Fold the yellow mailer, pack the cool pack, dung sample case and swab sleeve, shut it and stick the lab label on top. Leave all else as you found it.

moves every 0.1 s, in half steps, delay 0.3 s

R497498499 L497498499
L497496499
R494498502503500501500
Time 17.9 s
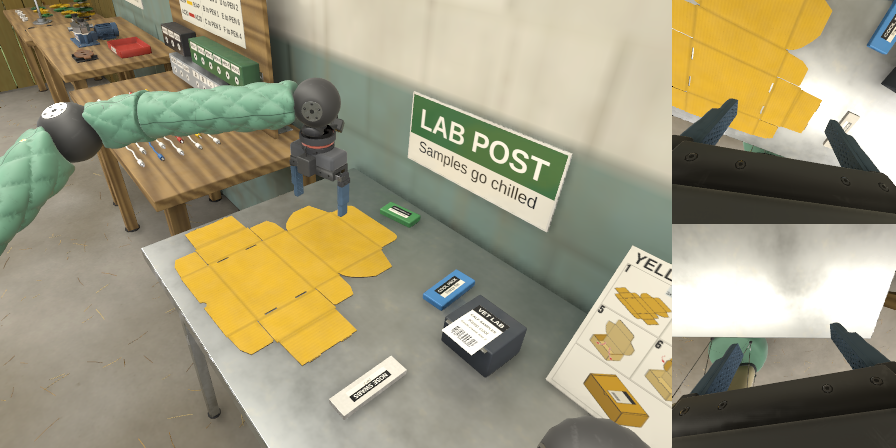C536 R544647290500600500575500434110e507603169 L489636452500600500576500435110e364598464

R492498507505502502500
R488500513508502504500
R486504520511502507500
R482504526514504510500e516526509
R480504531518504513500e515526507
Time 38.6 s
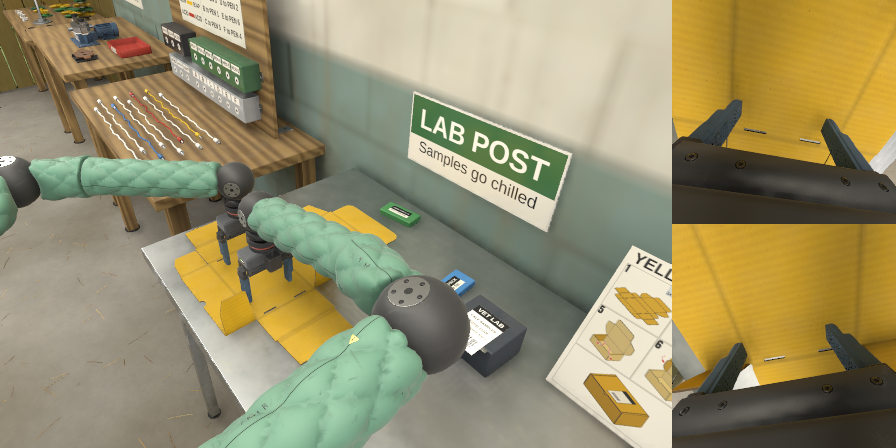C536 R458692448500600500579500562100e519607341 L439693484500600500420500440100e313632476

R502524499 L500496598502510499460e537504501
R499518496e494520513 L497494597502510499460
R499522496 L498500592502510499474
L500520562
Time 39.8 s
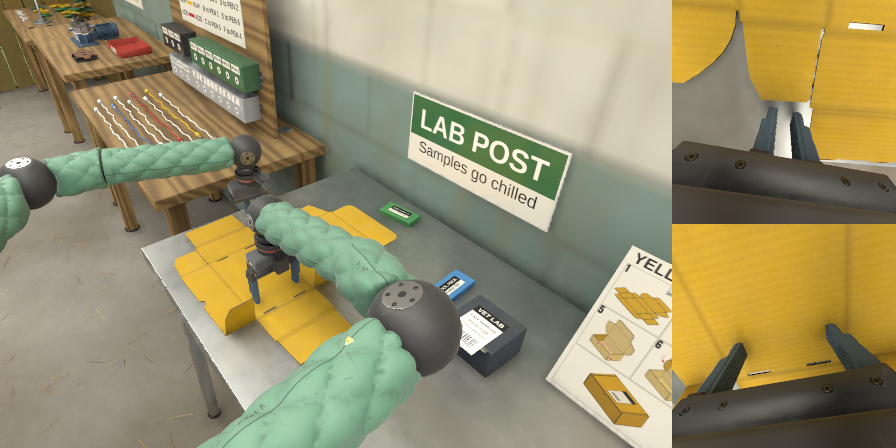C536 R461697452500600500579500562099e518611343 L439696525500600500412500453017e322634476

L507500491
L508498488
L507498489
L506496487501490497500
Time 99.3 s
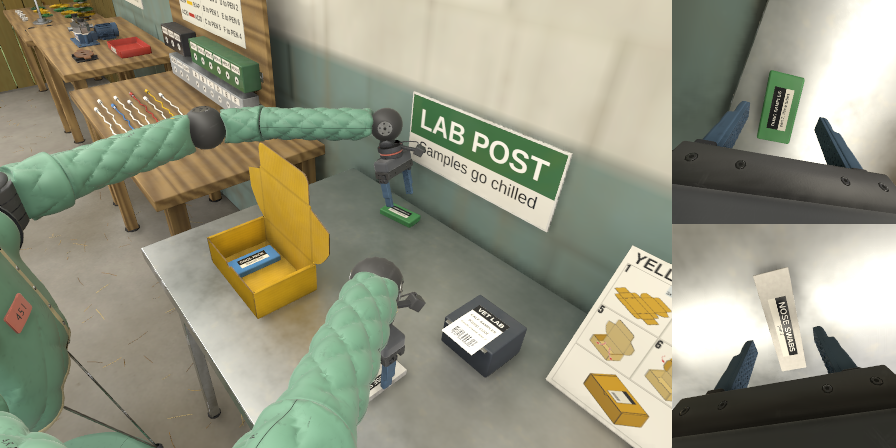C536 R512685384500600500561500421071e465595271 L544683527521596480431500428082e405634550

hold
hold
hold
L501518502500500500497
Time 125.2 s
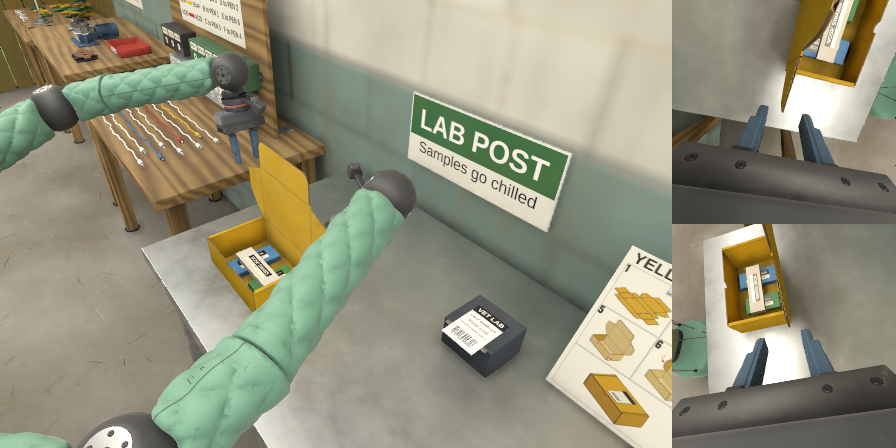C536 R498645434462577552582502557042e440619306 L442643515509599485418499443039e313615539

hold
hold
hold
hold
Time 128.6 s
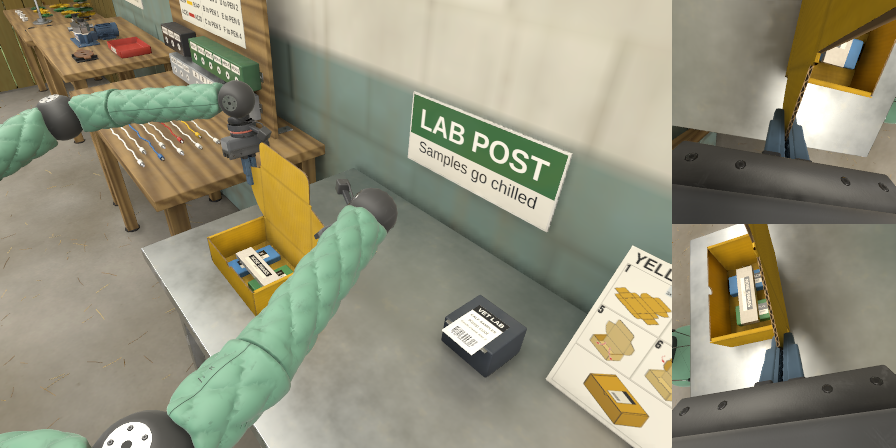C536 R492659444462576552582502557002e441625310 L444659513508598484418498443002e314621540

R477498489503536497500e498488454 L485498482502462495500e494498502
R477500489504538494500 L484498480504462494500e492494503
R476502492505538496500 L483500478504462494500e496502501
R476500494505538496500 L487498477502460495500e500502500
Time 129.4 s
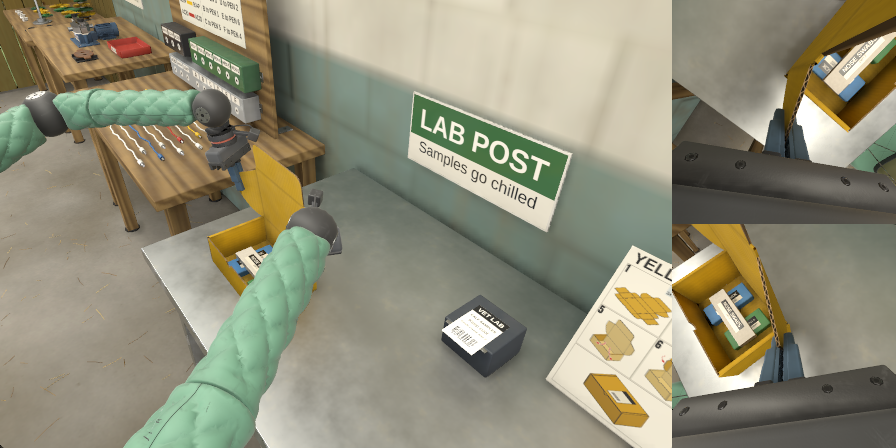C536 R483659441498574567599494509002e439616285 L437659507521598496457506410002e304620544

R478502499506538498500 L493500475500462494500
R477502502506536498500 L494500477500464494500
R477504502506538498500 L497500475499462492500
R478504504506538500500 L499502475499462492500e521496492
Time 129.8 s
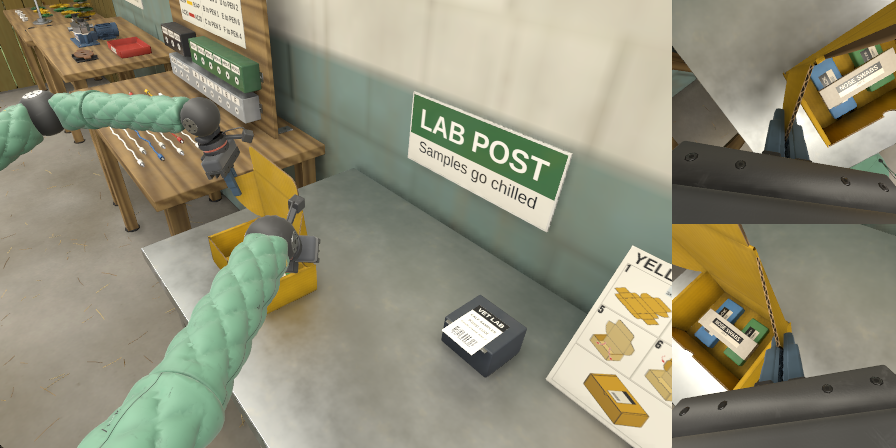C536 R479660440520570568597492479002e436604280 L435660502527596504485508401002e302620544

R481506505508538499500 L500502477499462492500
R481504507508536499500e511518534 L500502477498462490500
R481504507508536499500e512520543 L502502478498462490500
R482504509509538501500e512524549 L504500477498464490500
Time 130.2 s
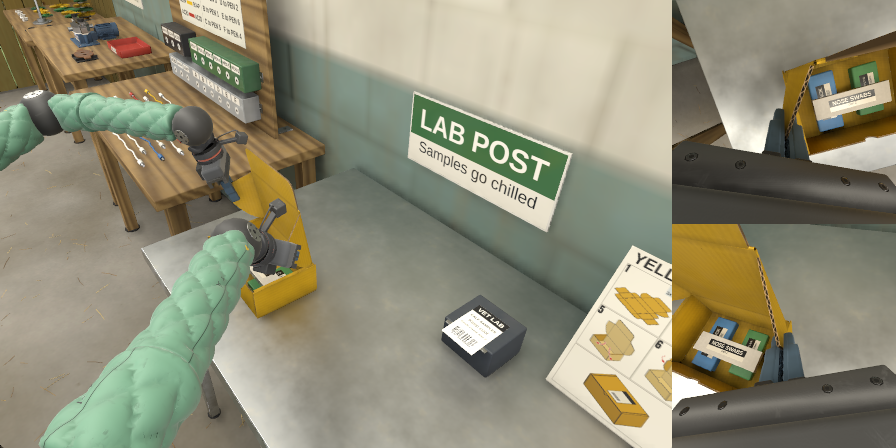C536 R474661441540566564588493452002e434598283 L435661498530595511514507401002e303619544

R482506509511536500500e512528549 L503502480498466490500
R482508509512536498500e511530553 L502504478500466487500
R484514504515526490500 L497510480505474479500
R482522498520518480500 L493516481513482472500
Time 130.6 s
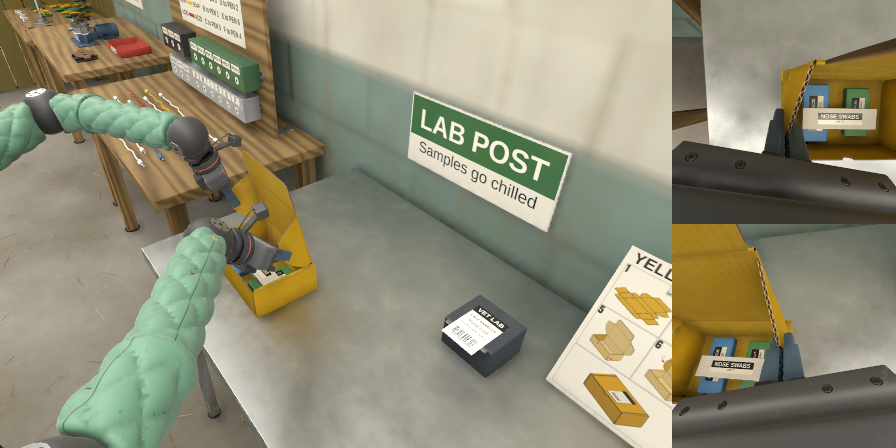C536 R470662443558561555571496429002e436600289 L435662493533593519542504409002e306618543

R485526493523510475500 L489522483518490468500
R488528490522506473500e512570508 L488524485519494470500
R490526491519502476500e508558505 L490522489517498472500
R493520492514502480500 L491516493515500477500
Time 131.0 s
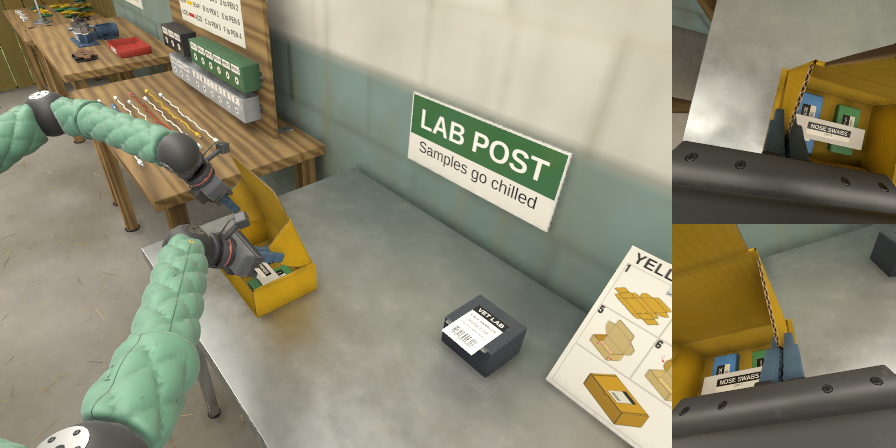C536 R466665444573548548555501416002e438608295 L435665490542586530560499420002e307620543

R496512495508502488500 L495508493
L499500496503500497500
hold
hold
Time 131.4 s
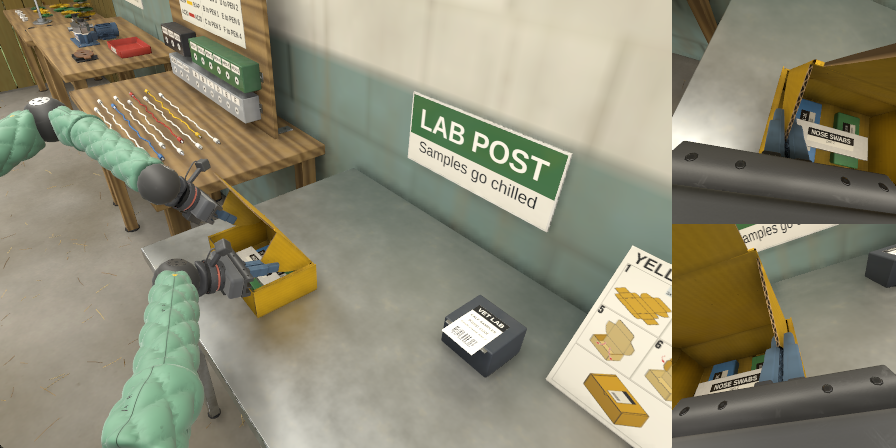C536 R464670443581526552553503415002e440619295 L433670488557571541561496421002e304625544

L496492495500500500514
L491486493500500500522
L473464480
L454446472e488480502
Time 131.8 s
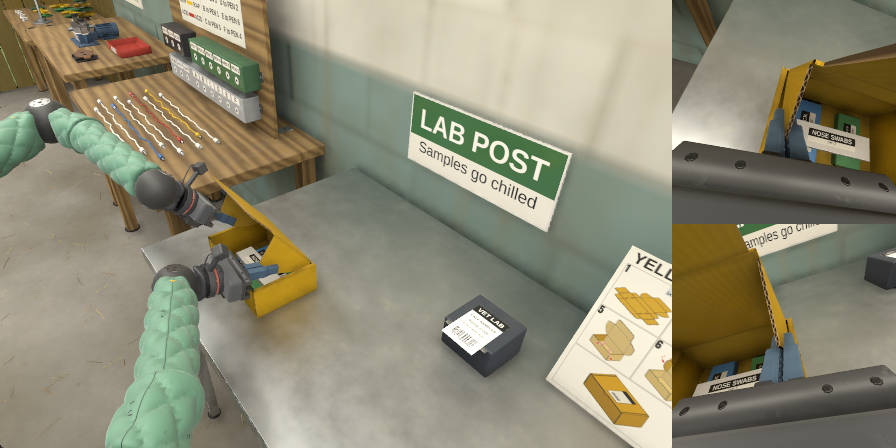C536 R464670443582524552553504415002e440621295 L433671488559569542561496421002e303625544

L438442500501500502500e455478512
L436448534501504504505e428488518
L456454555499514509500e422498518
L485454557497524514504e437494513
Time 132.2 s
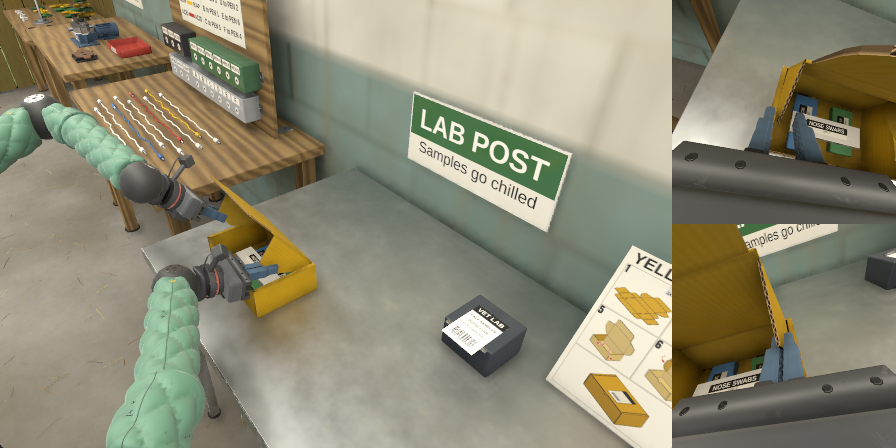C536 R464670443582523552553504415002e440621295 L426663484559569542561496421024e301623545

L505460547498530518500e463488505
L518464536499532520505
L523466528499534520500
L526466524498534518505
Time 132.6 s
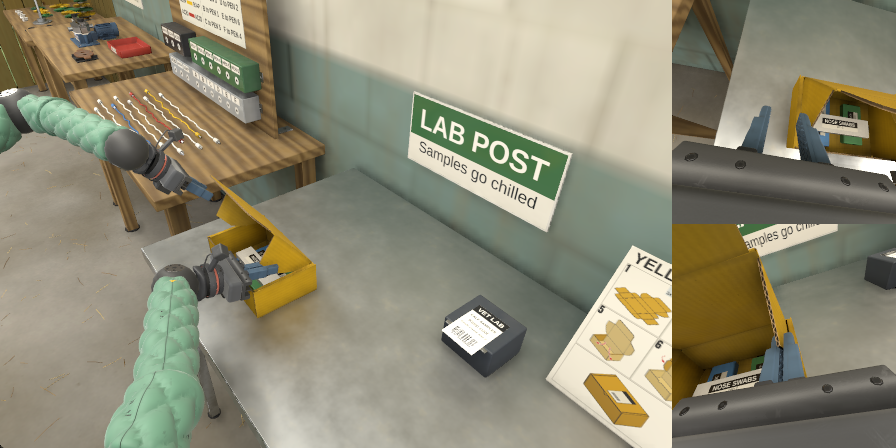C536 R464670443582524552553504415002e440621295 L419653496558574533550500413033e284620549

L527470520498534518500
L528472513498532518504
L534472505498534518500
L538474499498534518505
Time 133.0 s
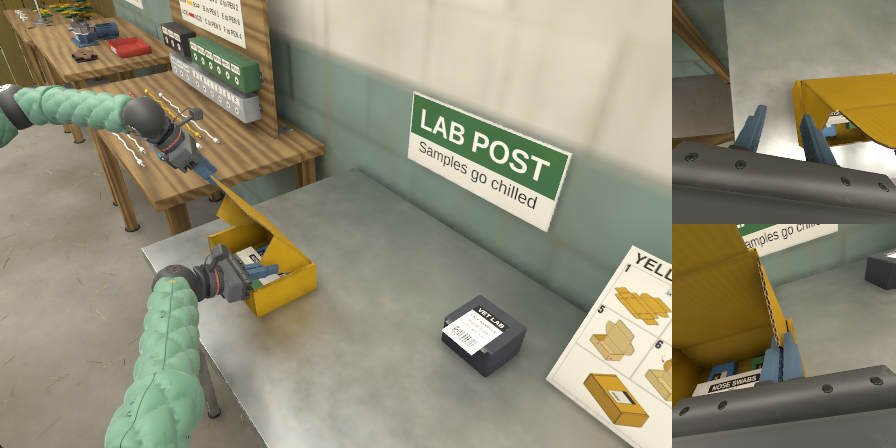C536 R464670443582523552553504415002e440621295 L424647502553583518527504404043e282617549

L540478492499532520500
L540480487499532520505e571484480
L542480482498534518500e576482476
L546480479500534517504
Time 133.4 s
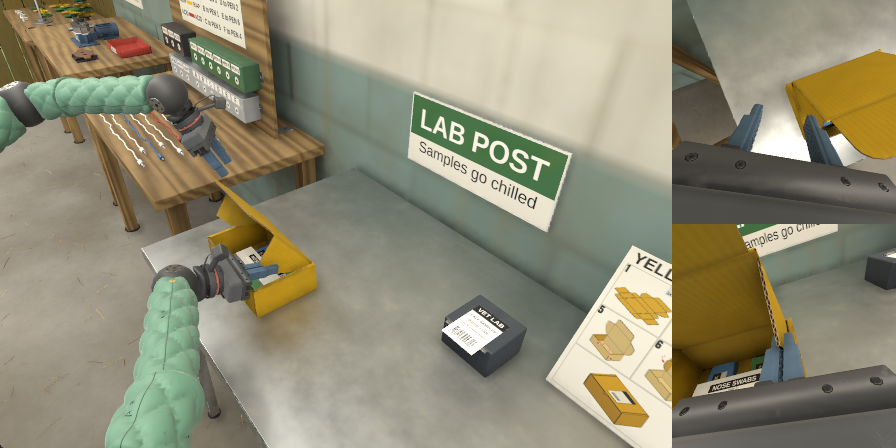C536 R464670443582523552553504415002e440621295 L431642504544590504501504400052e290614547

L543484473500532517500
L540486470499532520505
L535486468499532520500
L532486465498532518505
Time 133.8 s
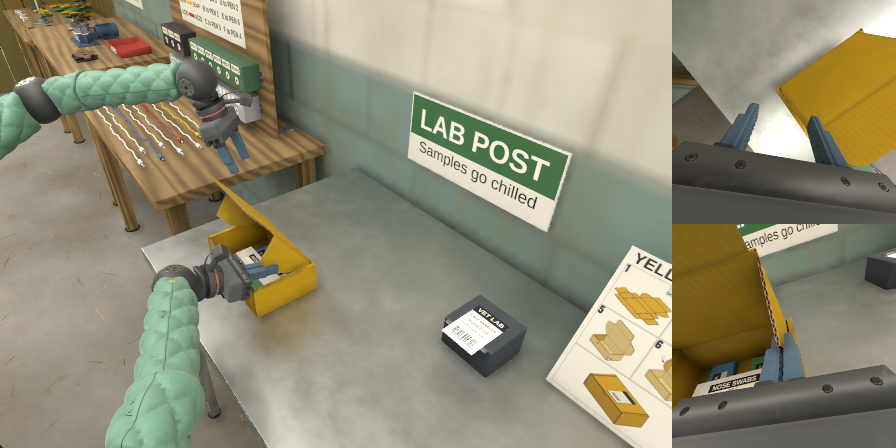C536 R464670443582523552553504415002e440621295 L441639500530595494475501403061e304610542

L530488459498534518500
L527490458498534518504e579488454
L525492452498534518500e580490451
L520490450498532518505
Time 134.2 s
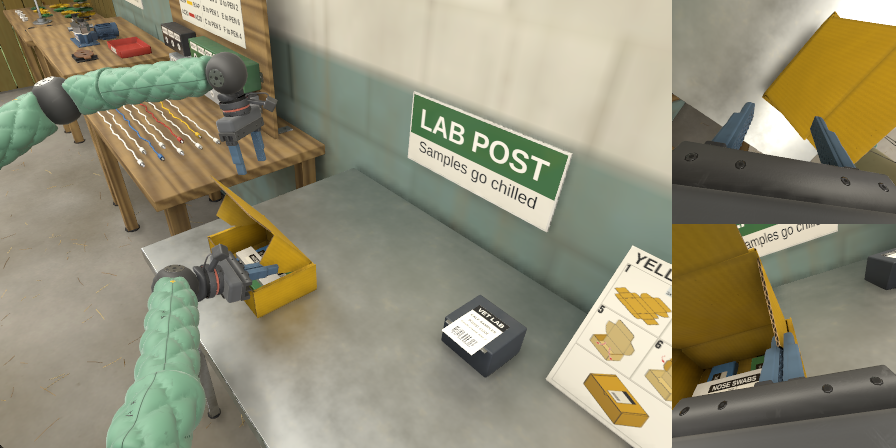C536 R464670443582523552553504415002e440621295 L449636494514598486452494412071e320608535

L518492446499532520500
L517496447501532519505
L511500445500532517500
L504504443497530516500e560488448
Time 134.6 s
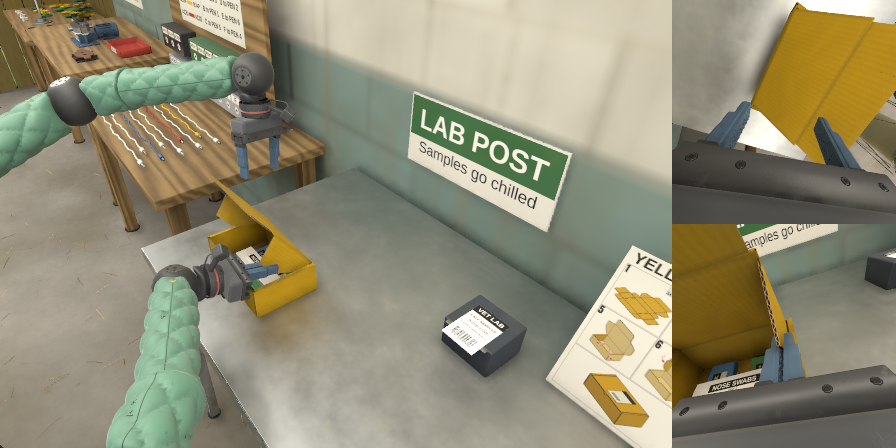C536 R464670443582524552553504415002e440621295 L454635484496598483433485427080e335605526

L490510457500518511500e529478468
L476516469501508504500e507492491
L472518481e498510505
L475520484e500518506
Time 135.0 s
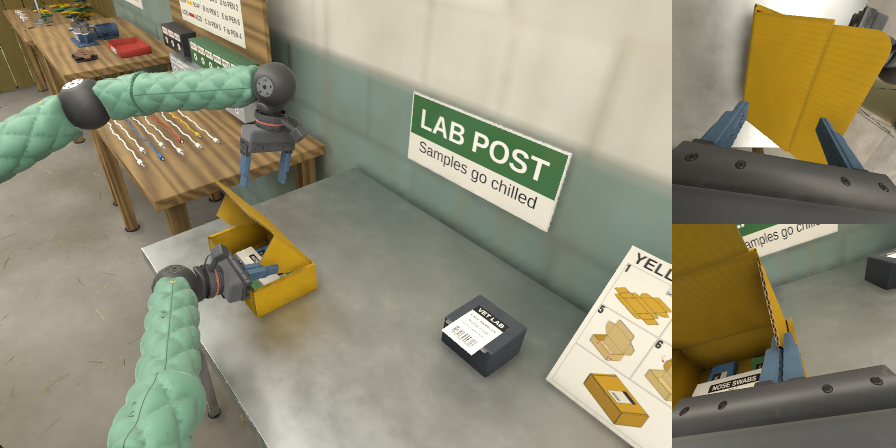C536 R464670443582523552553504415002e440621295 L457636472480597485421475444085e347603517

L477520485e502520506
L481524484e503520503
R501498497499500503500 L482530485e503522503
R501498497 L482536487e504528505
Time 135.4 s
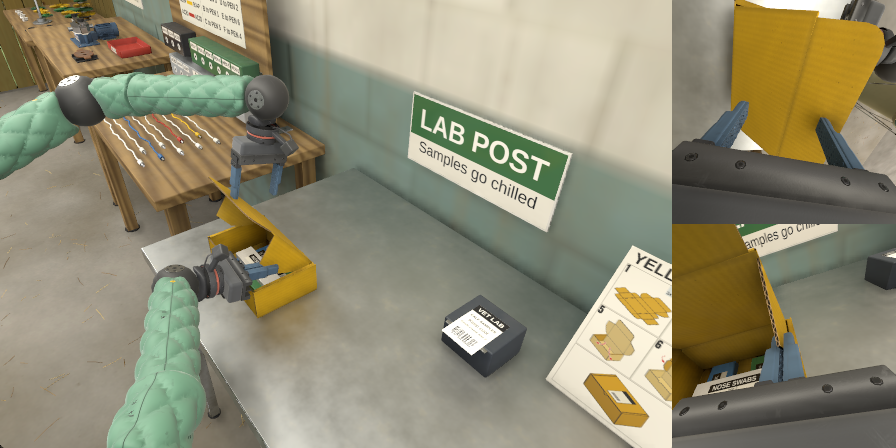C536 R464670443582523552553504415002e440621295 L451641468479597486420474445085e345602518

L486538490e502528506
L488536492500500500500e505524502
L488530492497500503500e510524498
L491522493498500505494
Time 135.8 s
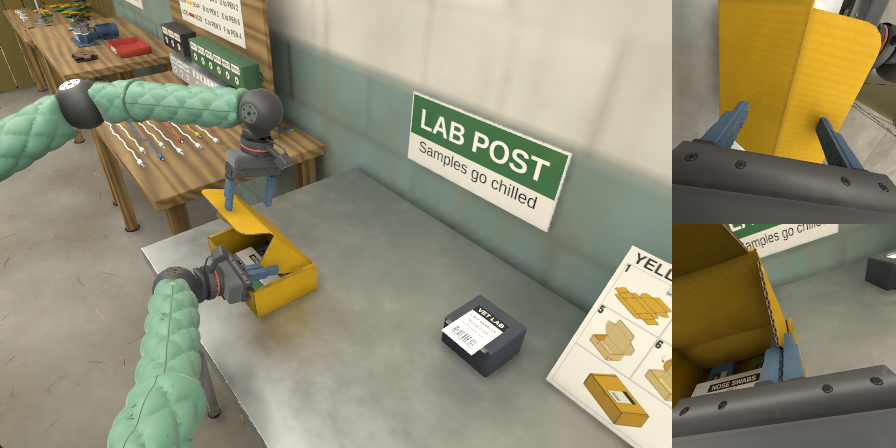C536 R464671443582522553554504416002e440621295 L448647465478596485420474445085e343605520

L497518497505500492500
L499516498515500477487
L501512502521500471500
L503512503522500468478e483494511
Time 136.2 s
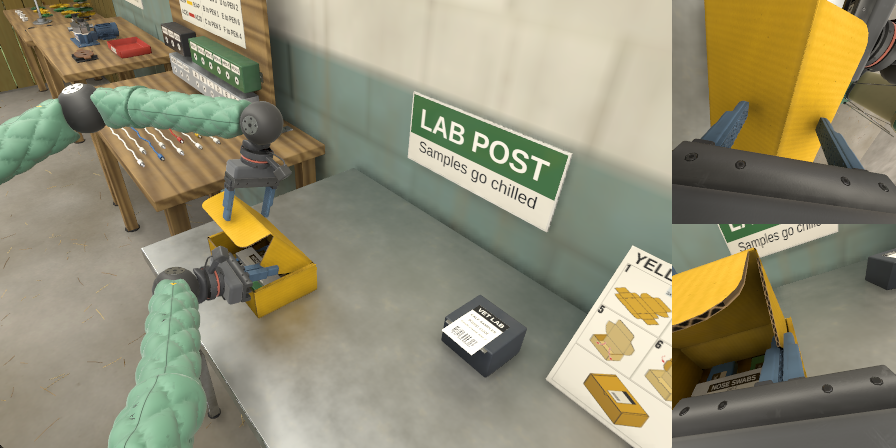C536 R464671443582523553554504416002e440621295 L447653465476596484421471446085e342608521

L508512504522500468500e484490508
L508512505522500468474
L510506505522500468500
L508506505522500468490
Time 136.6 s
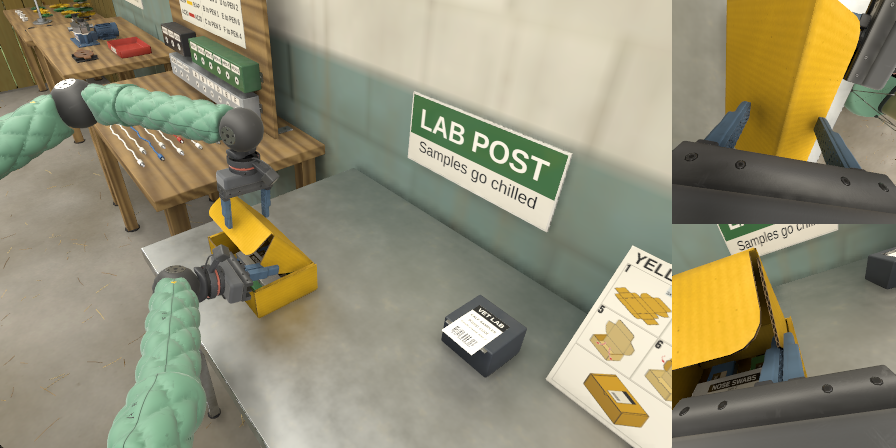C536 R464671443582524552553503415002e440621295 L447656465497600498418496443069e337606525

L511506507520500469500
L508504505519500472490
L508502504515500477500
L504500500510500486500
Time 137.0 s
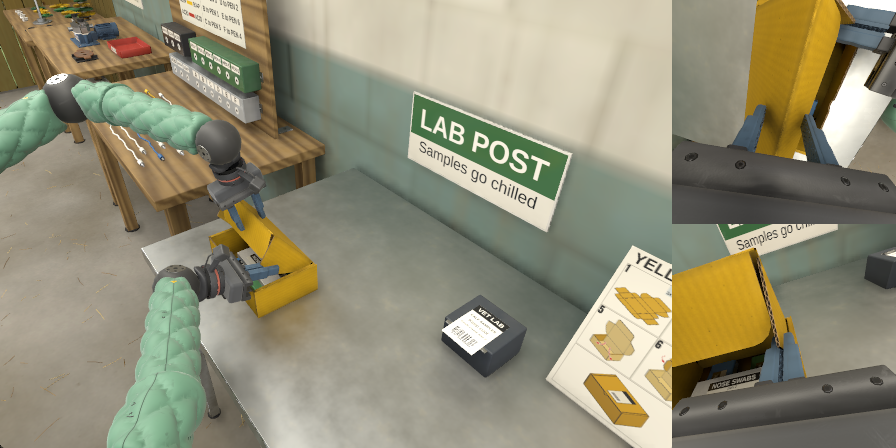C536 R464671443582524552553503415002e440621295 L449657467520597514420524445045e332604527

hold
hold
R494496496500500500513 L502498499499500503500
R488494490500500500522 L504498499496500506503
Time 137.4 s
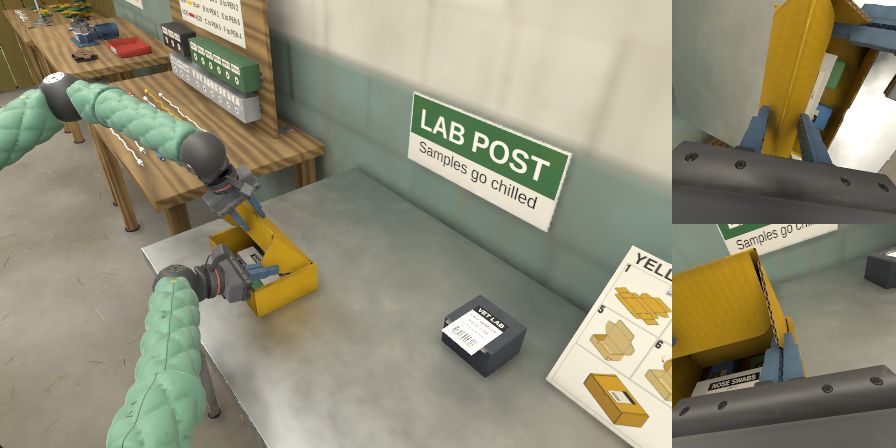C536 R464671443582524552553503415002e440621295 L451658467533592523424540448036e330603529

R464486477e500502487 L501498497495500508500e519502489
R447478460e498498473 L498496494493500511507
R462474437e495490446 L495496493493500509500
R490474421e490490427 L493500494496500506500
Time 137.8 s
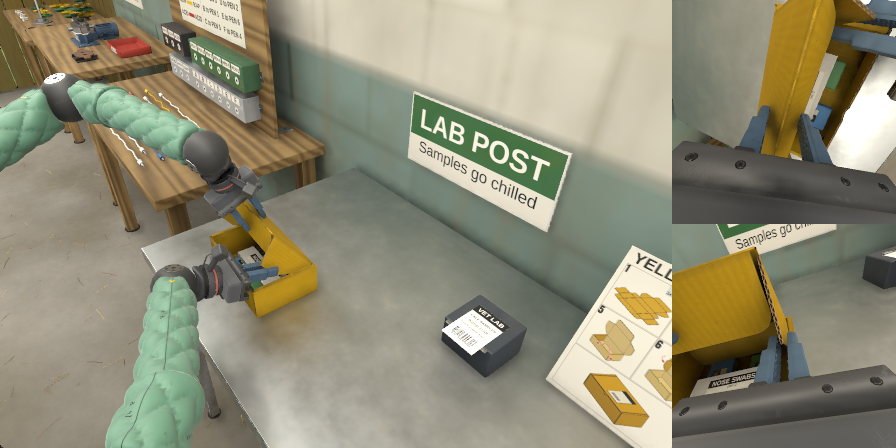C536 R463671442582525552553503415010e440620295 L451658467531593521423538448036e330604529

R509478426e489496425 L488506492502500499500
R516484445e491502446 L485512488505500492503
R511490472e496506472 L482520487509500484500
Re500506494 L481526488514500480500
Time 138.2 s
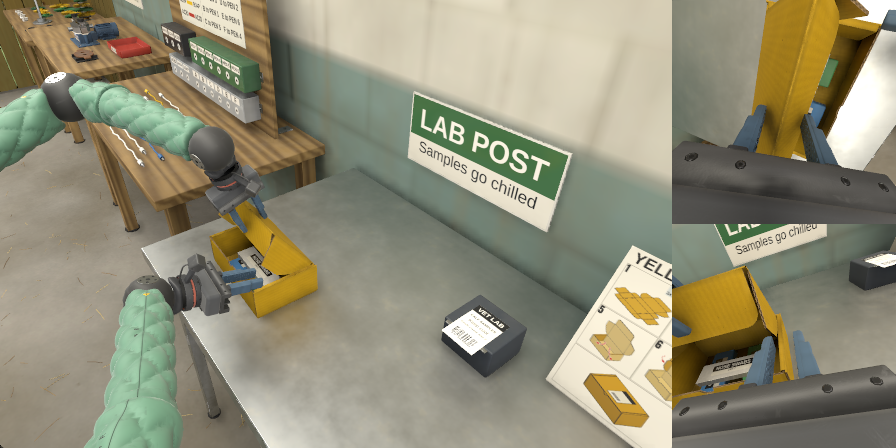C536 R456666428582524552553503415024e439617283 L450658467525595517421531447044e331603528

L481530490516498479500
R499498498 L483530489516498479500
L486532490514500480500
L488532490514500480504
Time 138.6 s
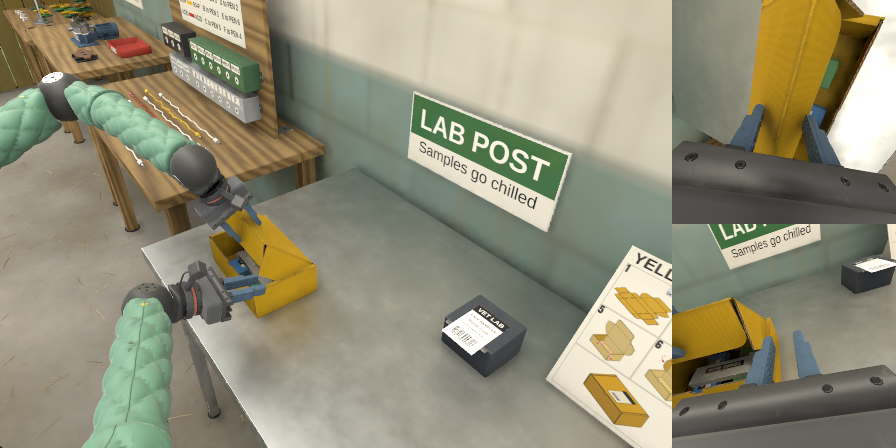C536 R458664423582524552553503415024e437617275 L447662465535590524425543449048e328604530

L488530492511500483500
L488526492505500492510
L486520490495500508500
L482512487485500523514
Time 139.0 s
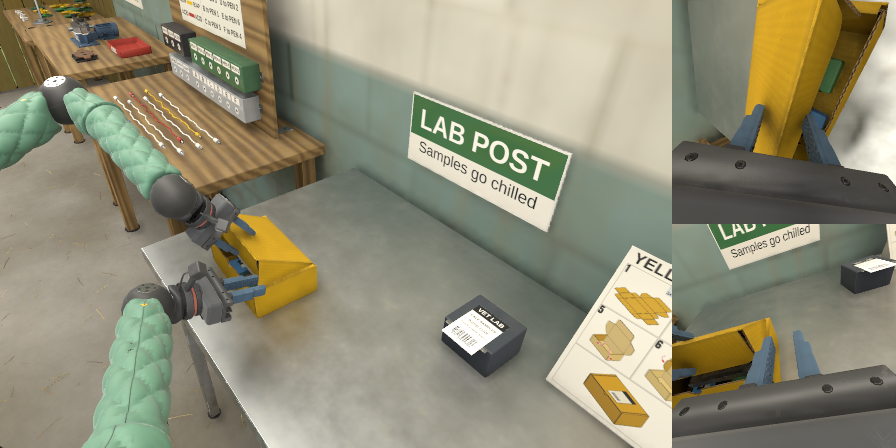C536 R458664423582524552553503415024e437617275 L444669462550579535435561455048e327606531

R497496499 L480512486479500529500e511504494
L480516486478500532507
L483516489480500531500
L485516488480500531503
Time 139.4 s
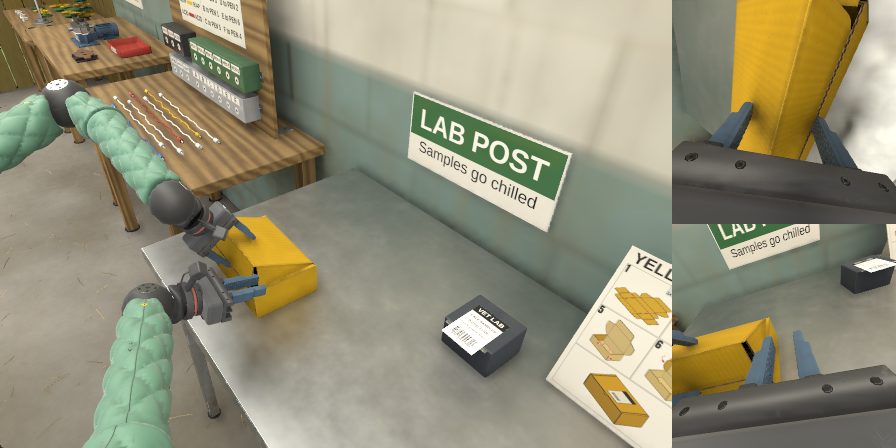C536 R458664423582524552553503415024e437617275 L441673460544585530430553452074e328608531

L488520492482500526500
L492520495485500523500
L495516498490500514500
L497510497495500508500
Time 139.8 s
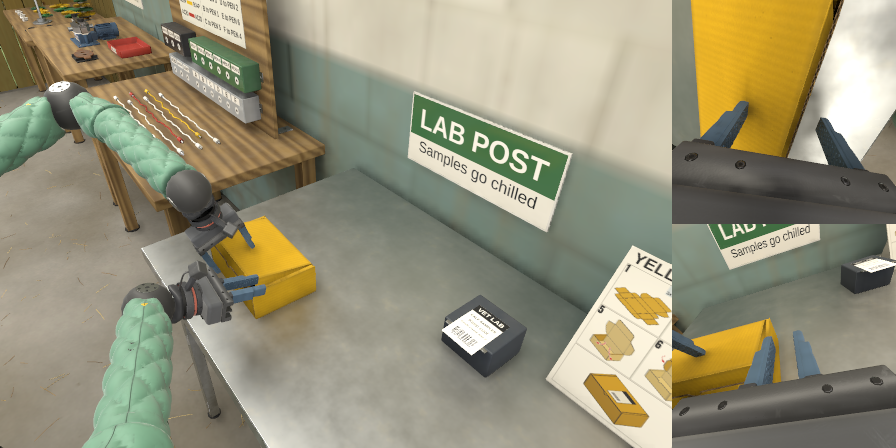C536 R458664423582524552553503415024e437617275 L438677458523596516421528446085e329610531

hold
L499494498
L499462498e506486493
L500430500e504472492
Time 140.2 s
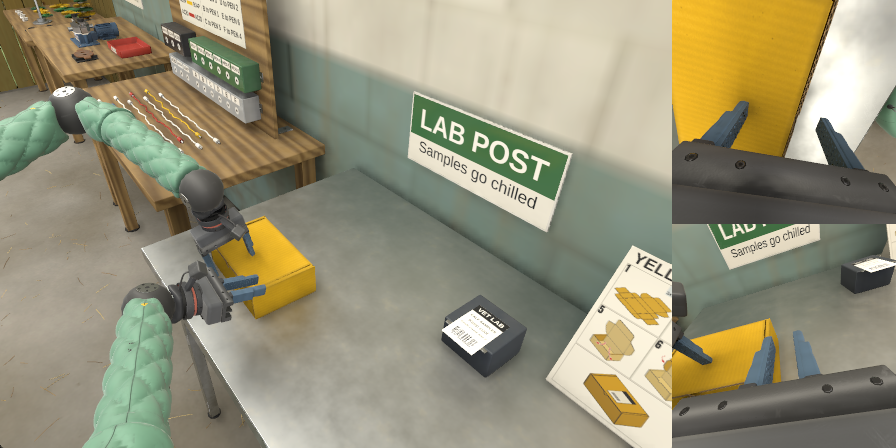C536 R458664423582524552553503415024e437617275 L437681458514598510418517445085e330613530

L497442499
L497476499
hold
hold
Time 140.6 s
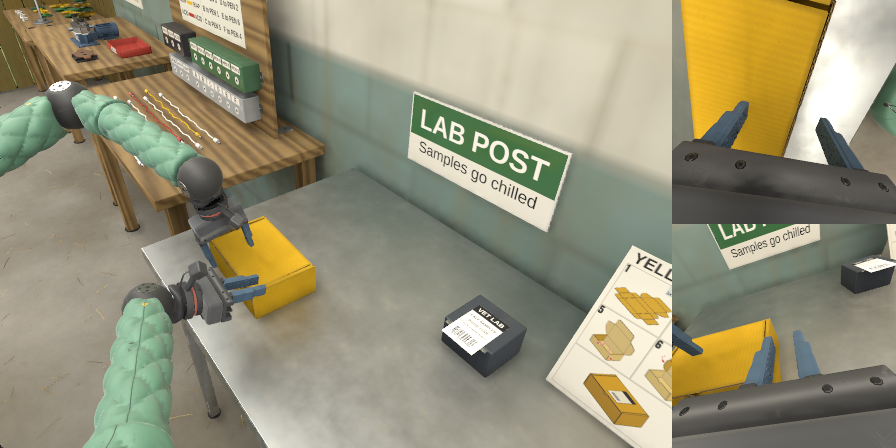C536 R458664423582524552553503415024e437617275 L437672458514598510419517445085e330609530

hold
hold
R497496499
L497498499
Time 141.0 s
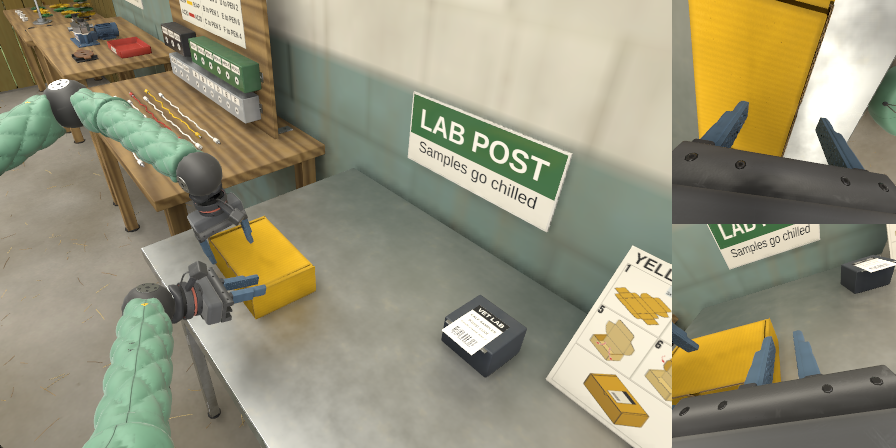C536 R458664423582525552553503415024e437617275 L437671458514599510418517445085e330608530

hold
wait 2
R516496492493498494500 L518492508496500506483
R537496484484496487500e496484489 L541486519492500512460
R557496477478496480500e494478489 L565482527489500517460
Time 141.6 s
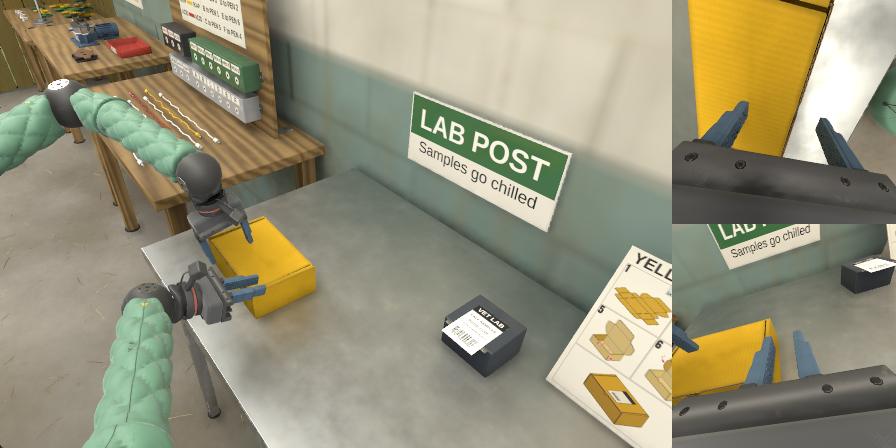C536 R458664423582524552553503415024e437617275 L437671458514599510418517445085e330608530

R567496473473494478500e493476486 L575478530488502519460
R572494471472494476500e493476486 L581476534486502520464
R568494471472494476500e493476492 L576476534486502520460
R568492471469494475500e493478494 L562480528487500518460
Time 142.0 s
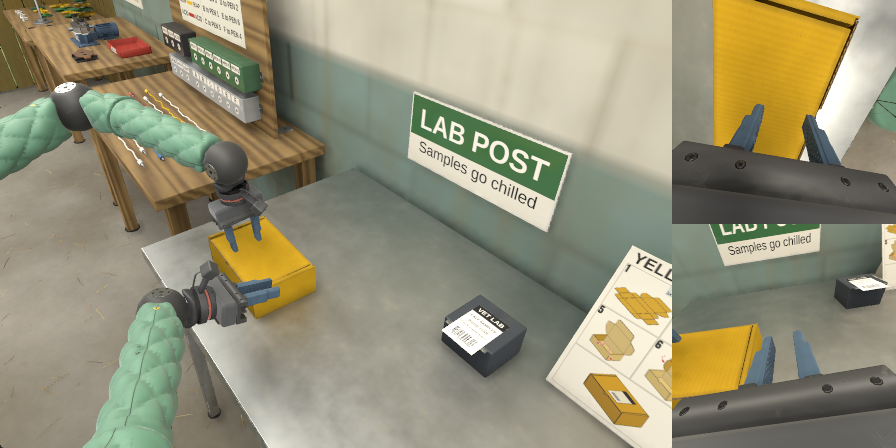C536 R468664420583522551555487417024e436613273 L448669463504600503417505444045e335609527

R569492472470494477503e494480496 L541486519492500512480
R569494472472494476500e496482500 L521488509
R571492472471494474500e497484503 L505492502
R569492472469494475500e499498498
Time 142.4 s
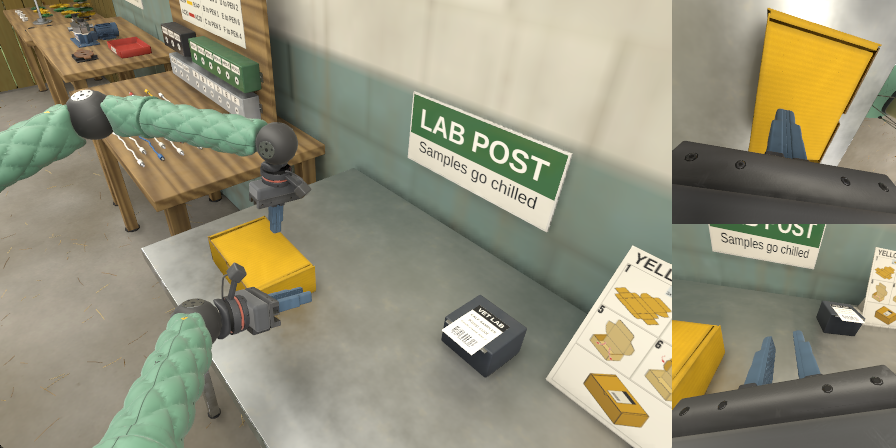C536 R483664414584518551554459426024e434606269 L463665469489599493417487445000e348610518

R569494472470494477500e503522490
R571496472472494476500
R571496474471494474500e504518500
R569492474471494474500e505520502
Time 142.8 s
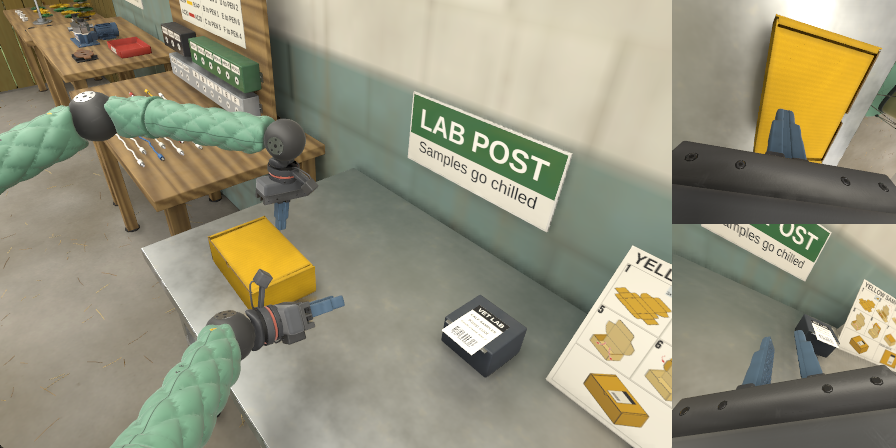C536 R499663408585514551547435440027e432602266 L465664470488599492417486446000e350610515

R567494473472494476500e506536493
R569494472470494477500e507528502
R569496472469494475503
R566490476471494474500e508526510
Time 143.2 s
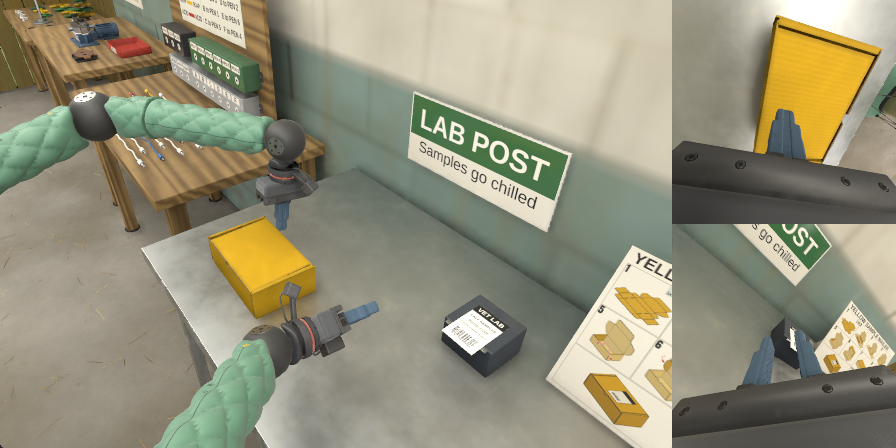C536 R513663403585510552537418456027e432605263 L465664470488599493417486446000e350610515

R568494475471494474500e510536509
R569496474472494476500e511526519
R568492475472494476500e512514526
R554492478476496481500e509510524
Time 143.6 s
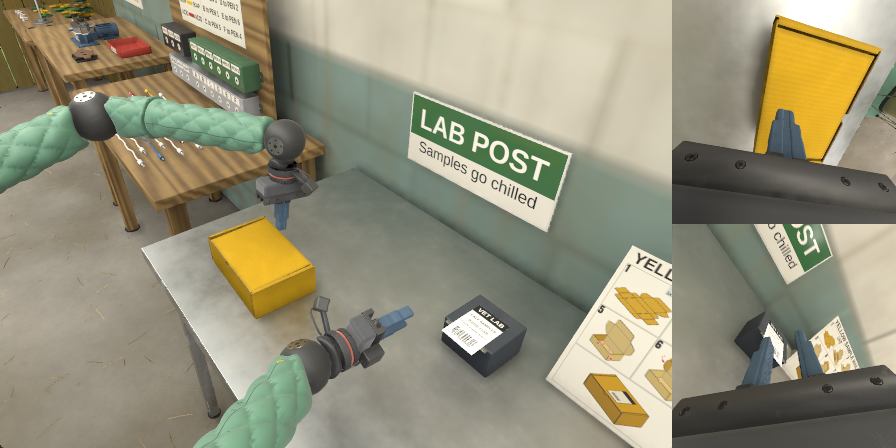C536 R531662396583506555520404480030e432608261 L465664470488599493417486446000e350610515

R537494484482498487500e511516524
R517496494491498493500e510516522
Re510514522
hold
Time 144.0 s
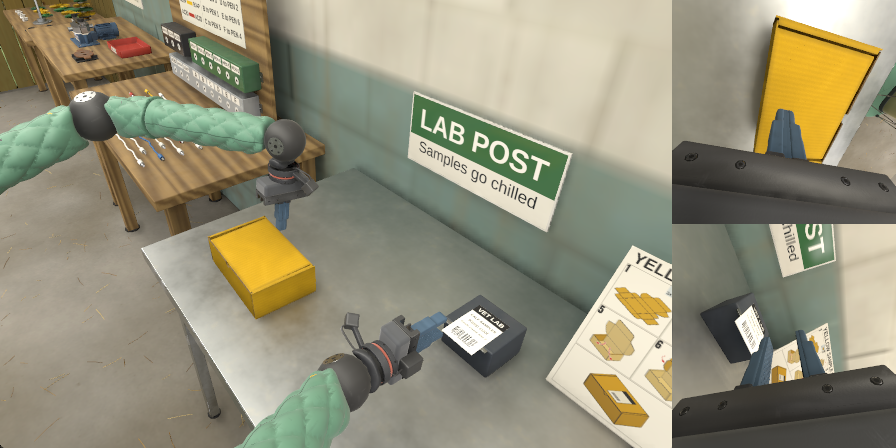C536 R544661391582504557505400500030e432610262 L465664470488599493417486446000e350610515

hold
hold
hold
R497496503 L499498503
R495496504
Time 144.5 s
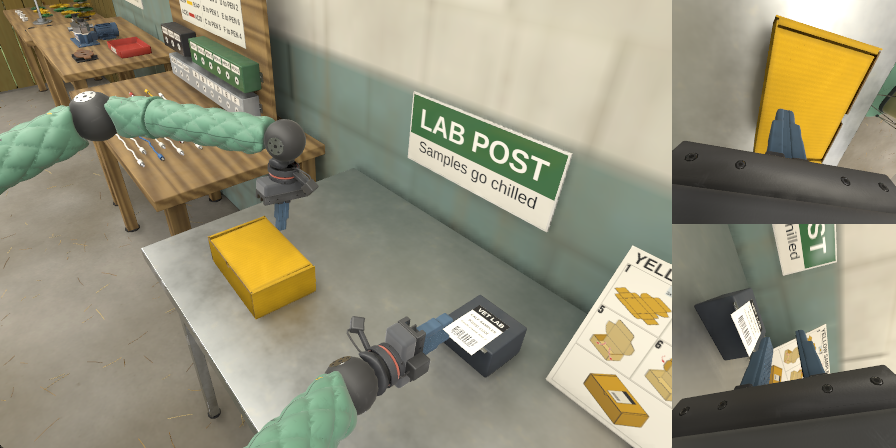C536 R546661390582504557503400502030e433610262 L465664470488599493417486446000e350610516

hold
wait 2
R501514504
R507534508
R512550508e520554537
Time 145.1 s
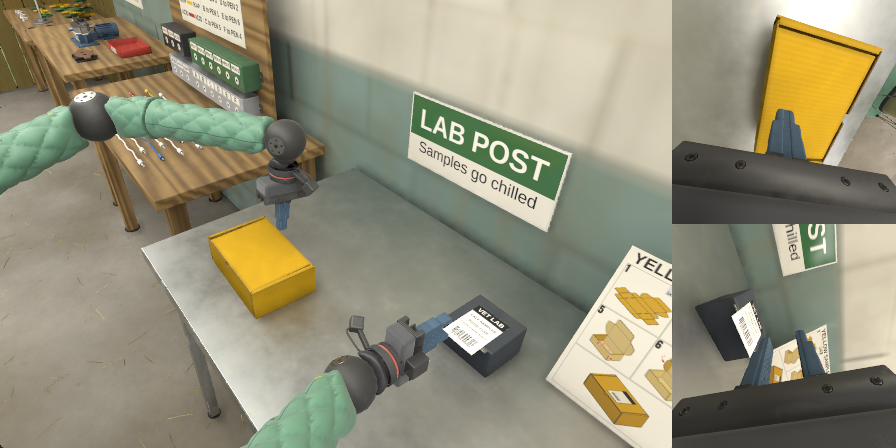C536 R546662391582504557503400502030e433610262 L465664470488599493417486446000e350610515

R514556508e517556534
R511550507e518556536
R511542507e516550537 L496496501
R516522513e513536540
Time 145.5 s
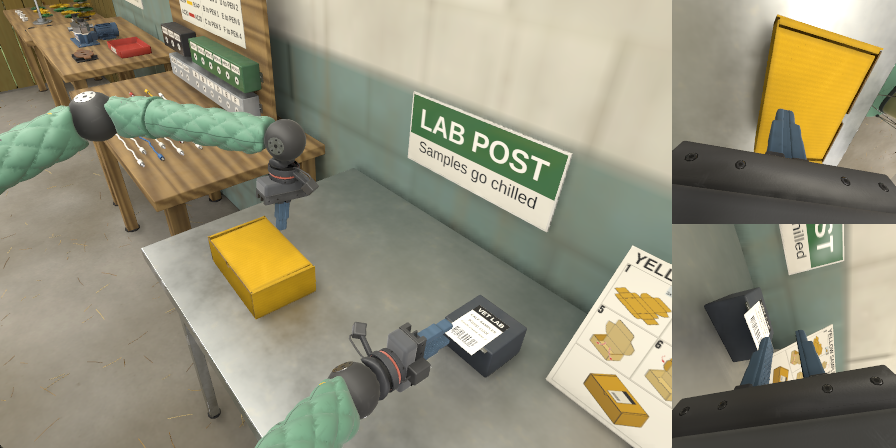C536 R547669392582504557503400502030e434615265 L465664470488599493417486445000e350610515

R525506521e513530546
R528500524e514532550
R527498522e512526551
R514498514e511524541
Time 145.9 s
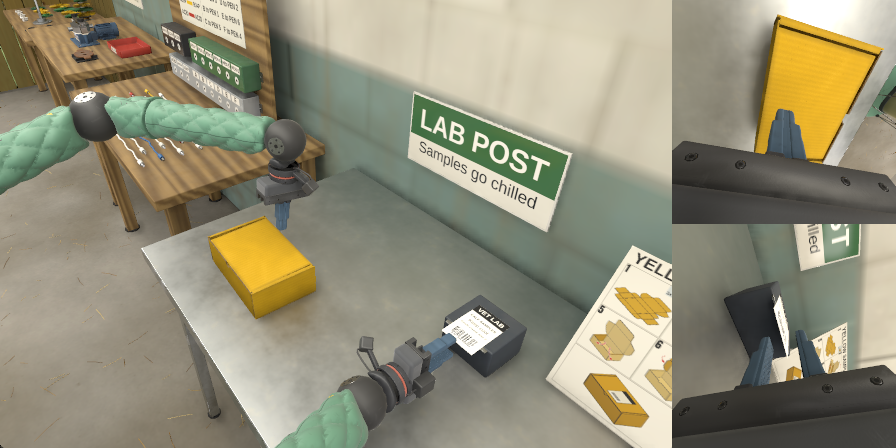C536 R550678393582504557503400502030e436622269 L465664470488599493417486446000e350611515

R503496503e506522523
Re504518516
R496494500500500500470
hold
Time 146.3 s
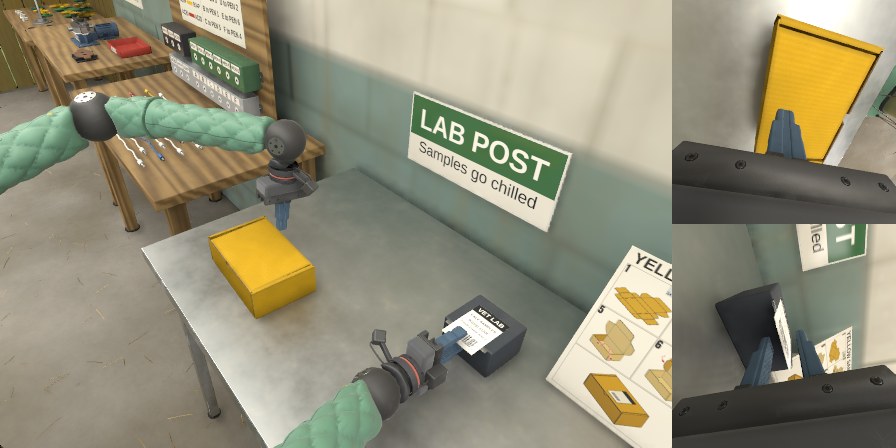C536 R557679398582504557503400502030e438625275 L465664470488599493417486446000e350610515

hold
hold
hold
R498496501
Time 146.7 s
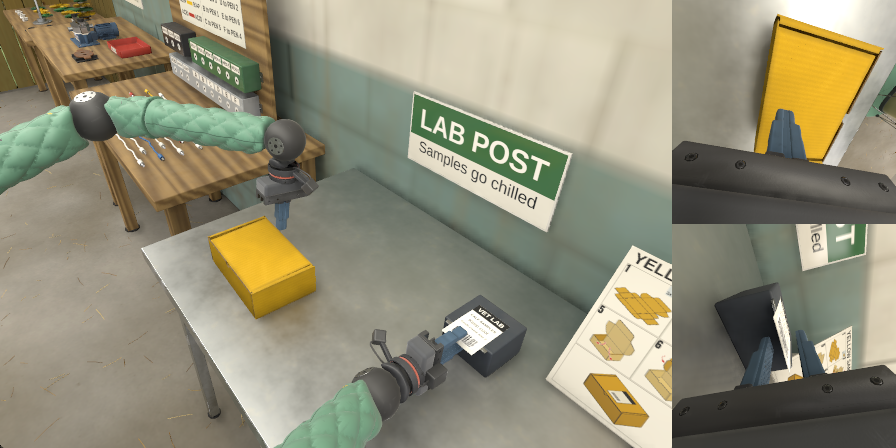C536 R557679398582504557503400502030e438625275 L465664470489599493417486446000e350610516

hold
hold
hold
hold
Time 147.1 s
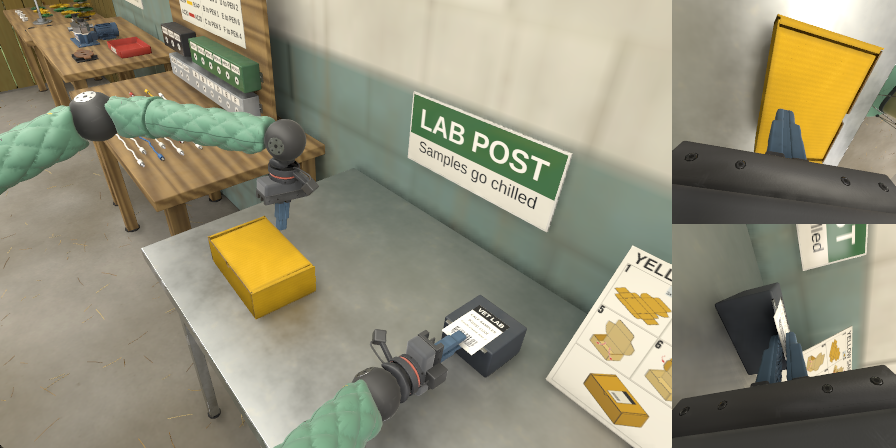C536 R557679398582504557503400502000e438625275 L465664470488599493417486446000e350610516

R492484496
R486466492e499488503
R474438488e494468489
R460422491e493458488
R436438511499500503500e493450498
